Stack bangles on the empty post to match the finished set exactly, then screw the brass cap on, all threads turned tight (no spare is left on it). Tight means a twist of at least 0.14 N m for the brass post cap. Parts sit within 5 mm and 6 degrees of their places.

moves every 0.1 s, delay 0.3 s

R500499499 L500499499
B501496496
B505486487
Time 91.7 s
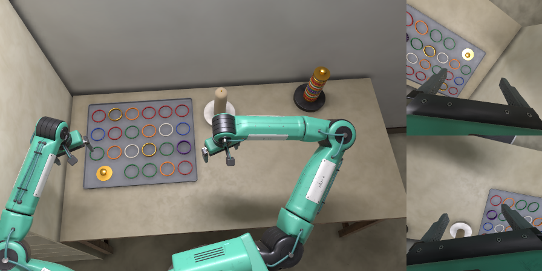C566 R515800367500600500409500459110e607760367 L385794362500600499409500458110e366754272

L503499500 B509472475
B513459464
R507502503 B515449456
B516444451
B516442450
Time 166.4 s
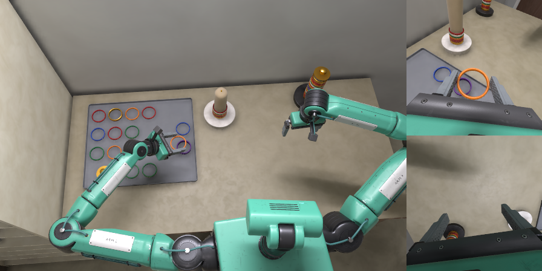C566 R589800388500600500401500486110e677760363 L478834397572558537545500411068e390796301

L532475534500506500500
L533477535501506500500
L534480536501506500500
L534483538501506500500
L534488538500505500500e536495547
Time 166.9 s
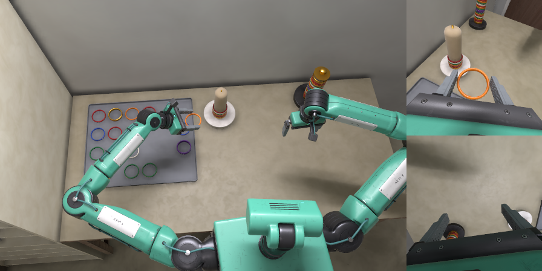C566 R589800388500600500401500486110e677760363 L496818417577558527533500406068e400792327

L534493538500504500500e538496544
L531498534501503500500
L527502530
L519505522501500500500
L512504513
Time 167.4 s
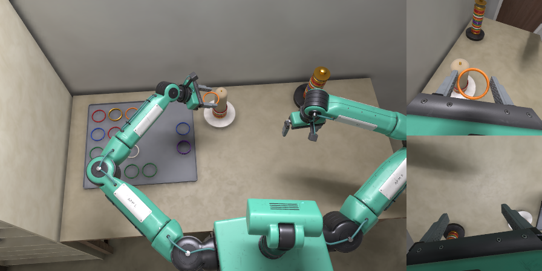C566 R589800389500600500401500486110e677760363 L513813436579558520524499403068e419790351

L505502506
hold
hold
hold
hold
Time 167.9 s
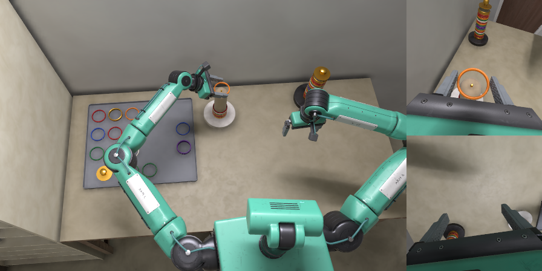C566 R589800388500600500401500486110e677760363 L520815445579558520524500403068e426791357

hold
L498499498
hold
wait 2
L500506499
L501512499
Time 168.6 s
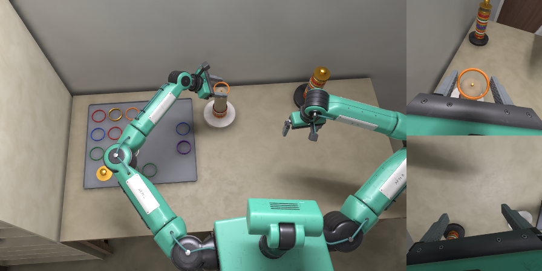C566 R589800388500600500401500486110e677760363 L520815445579558520524500403068e426791357

L500519499
L500523499e502511502
L500531499e503514503
L500535499
L499541499
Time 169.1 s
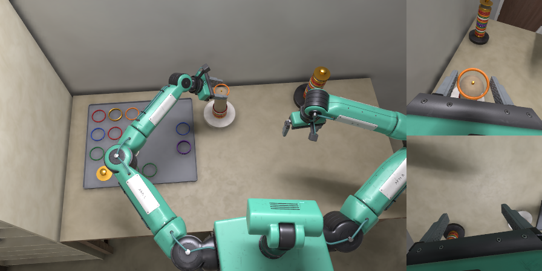C566 R589800388500600500401500486110e677760363 L520821445579558520524500403068e426795357

L499541499500500500500
L500539499
L500534499e506517502
L500525499
L500516499500500500517
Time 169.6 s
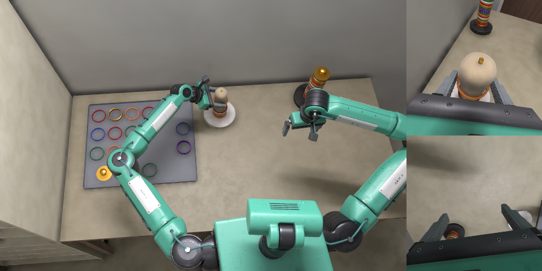C566 R589800389500600500401500486110e677761362 L520842445579558519524500403068e427806357

L500507498
hold
hold
hold
hold
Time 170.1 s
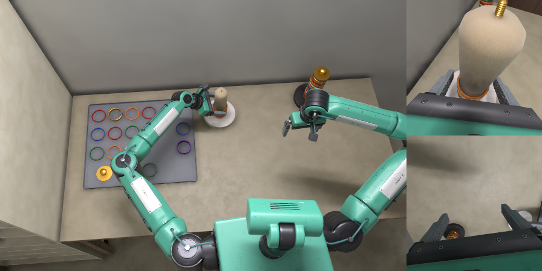C566 R589800388500600500401500486110e677760363 L520852445579558519523500403085e428810356

L493498498
L485496496
L473493493
L464491490
L456490488e477494480
L452489487500499500500
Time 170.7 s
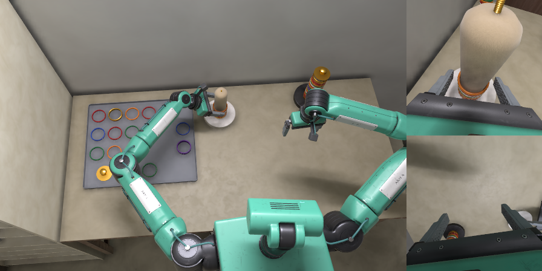C566 R589800389500600500401500486110e677760363 L516851444579558519523500403085e424810353

L449488487500498500500
L449490486500498500500
L449491486500497500500
L448492487500496500500e480495474
L449493487500495500500e481493473
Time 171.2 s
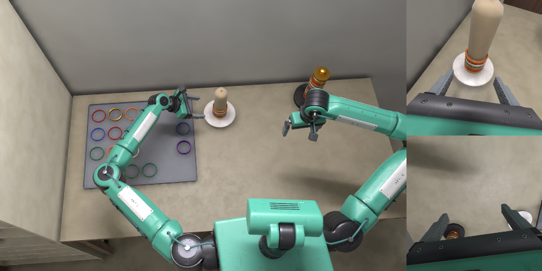C566 R589800388500600500401500486110e677760363 L488845437579558521526500403085e410807340

L450495486500494500500
L449498486499493500500
L448500487500493500500
L449502487500494500500
L449504487500493500500
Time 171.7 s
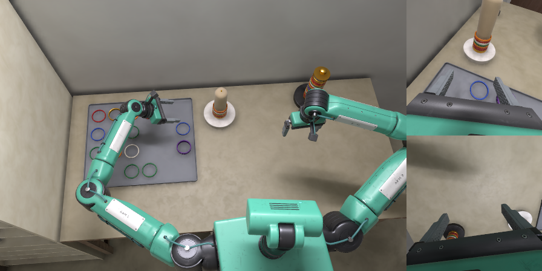C566 R589800388500600500401500486110e677760363 L463843431576558528535500406085e399805324

L448508487500492500500e491499479
L450512487500492500500e492498481
L453518488500493500500
L456523489500494500500
L463527490500495501500
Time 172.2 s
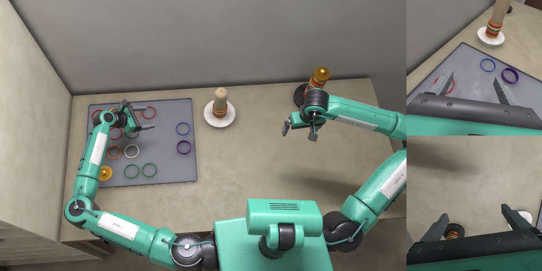C566 R589800388500600500401500486110e677760363 L435846425572558538547500412085e393804311

L472528492500496501500
L483523495
L492516497
L497507498
L500501499
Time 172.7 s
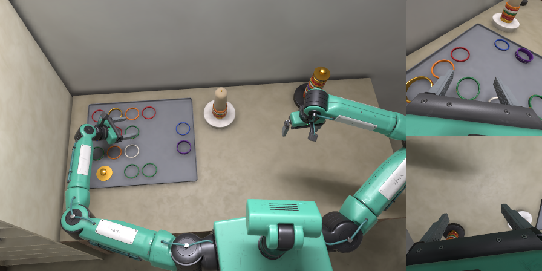C566 R589800388500600500401500486110e677761363 L415859420568558545555500417085e392809306

hold
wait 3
L502498500
hold
hold
hold
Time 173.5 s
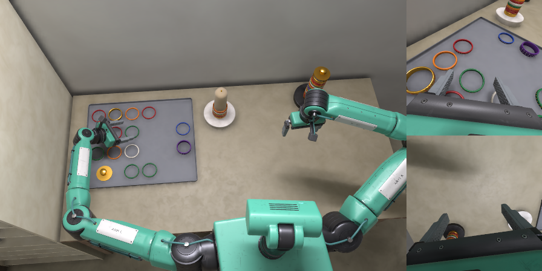C566 R589800388500600500401500486110e677761363 L414863420568558545555500417085e392810306

L505503502
L509508505
L511514506
L510517505
L506516503
L502514501
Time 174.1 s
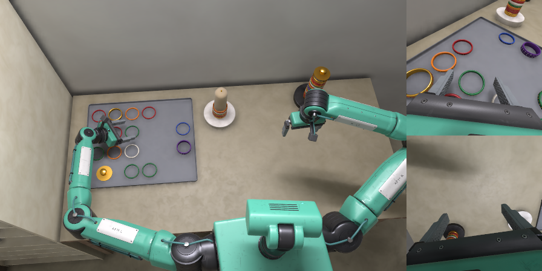C566 R589800388500600500401500486110e677761363 L416865422568558545555500417085e393812308

L501507500e503501505
hold
hold
L501500499500500500472
hold
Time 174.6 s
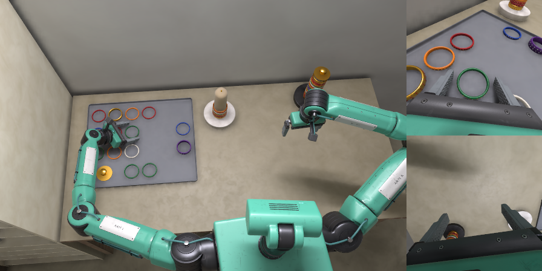C566 R589800388500600500401500486110e677760363 L418872423568558545555500417085e395814311

hold
hold
hold
hold
L501492499
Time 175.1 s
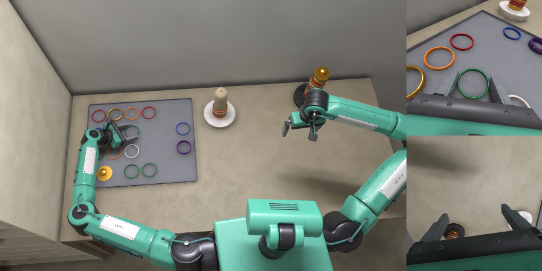C566 R589800388500600500401500486110e677760363 L418872423568558545555499417066e395814311

L502484499
L506471501
L512462502
L520456503500501500500
L528454505500503500500
L534457507500504500500e501484509
L538460508500505500500e503485513
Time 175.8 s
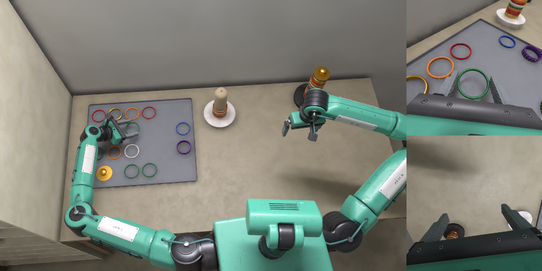C566 R589800388500600500401500486110e677760363 L421860424568558545555500417066e393808309

L540463508500505500500
L543464509500506500500
L544468508500506500500
L545469509501506499500
L546471509501506499500
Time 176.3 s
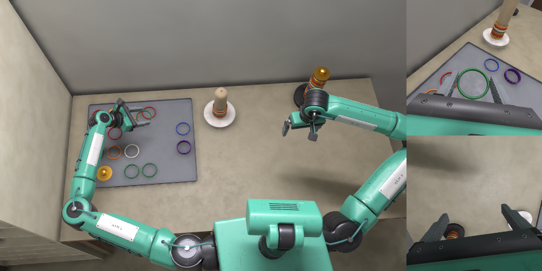C566 R589800388500600500401500486110e677761363 L443837428572558538547500412065e395801315

L547473509500505500500
L548475509500505500500e515490529
L549477510500506500500e517489529
L549480510500506500500e519490530
L551482510500506500500
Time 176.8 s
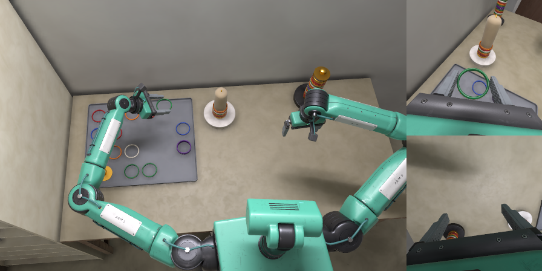C566 R589800388500600500401500486110e677760363 L465823433575558532539500408065e401797328

L551485510501505500500
L552487510501504500500
L552491510500504500500e527494530
L551495511500504500500e529494529
L548500510500503500500
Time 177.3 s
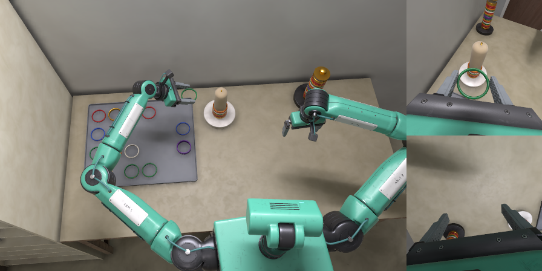C566 R589800389500600500401500486110e677760363 L492815439578558523529500404065e412793344

L541504508
L529503505501501500500
L519504503
L508502501
hold
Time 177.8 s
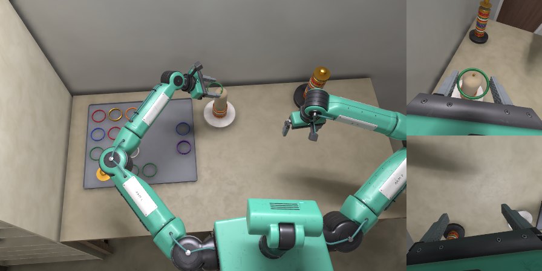C566 R589800389500600500401500486110e677761363 L518814445579558519523500403065e425792356

hold
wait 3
L499499498
hold
hold
hold
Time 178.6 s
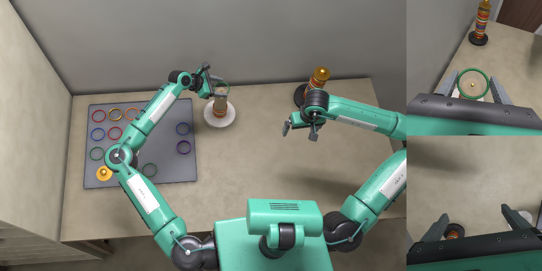C566 R589800388500600500401500486110e677761362 L520815445579558519523500403066e426792357

L500507499
L500515499
L500524499
L500530499e501515500
L500539499e502516501
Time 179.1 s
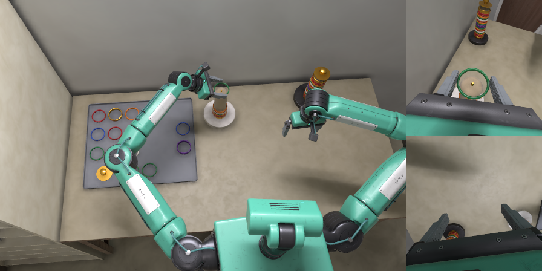C566 R589800388500600500401500486110e677761362 L520818445579558519523500403065e426794357

L499544499e503521501
L499546499500499500500
L500543499
L500533499
L500521498500500500519
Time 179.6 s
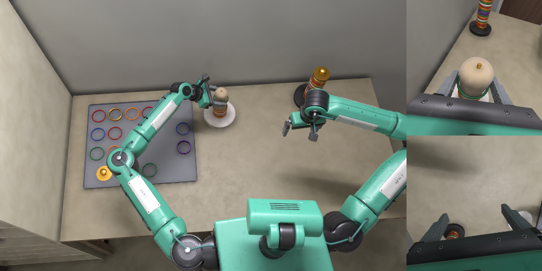C566 R589800389500600500401500486110e677760363 L520839445579558519523500403065e426804356

L500509499
hold
hold
hold
hold
